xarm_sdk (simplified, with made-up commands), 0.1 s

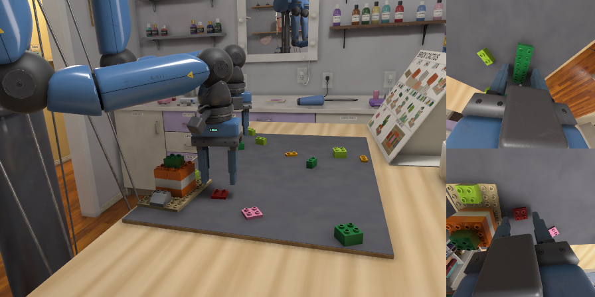R 357 -13 52, 0 0 -100, 100 -3 0, 49. L 339 355 53, 0 0 -100, -94 -35 0, 49. Base. Camera 497 -671 321, -18 94 -29, 98 18 -5
right.set_servo_cartesian([357.2, -13.4, 52.4, -179.9, -0.1, 88.6])
right.set_gripper_position(447)
left.set_servo_cartesian([338.8, 354.8, 53.4, 179.9, 0.0, -69.5])
left.set_gripper_position(447)
base.move(0.0, 0.0, 0.0)

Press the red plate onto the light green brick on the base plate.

right.set_servo_cartesian([357.0, -13.4, 50.8, -179.9, 0.0, 88.6])
left.set_servo_cartesian([339.0, 355.0, 53.5, 179.9, 0.0, -69.5])
base.move(0.0, 0.1, 0.0)
